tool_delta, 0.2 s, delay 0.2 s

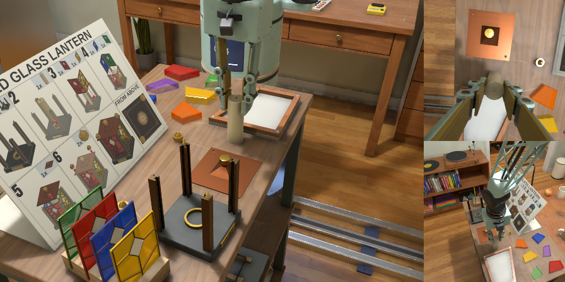R 50 501 828, 0 100 0, -89 0 46, 36. Camera 1472, -1 60 80, 100 1 0

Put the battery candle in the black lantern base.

R500500421500500500464
